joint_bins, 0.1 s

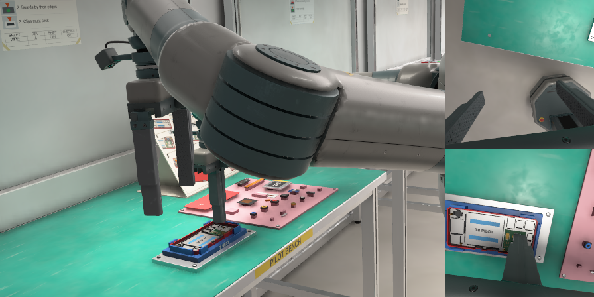R joints 87 29 -85 103 88 -94 93, 593 -110 50, 0 0 -100, -34 -94 0, 0. L joints 111 55 -85 109 -71 107 -123, 529 322 246, 0 0 -100, 0 -100 0, 128. Torso joints 594. Camera 233 1051 476, 27 -94 -22, -96 -26 -7

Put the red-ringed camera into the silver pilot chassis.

128 138 129 136 129 127 126 0 128 128 128 128 128 128 128 255 128
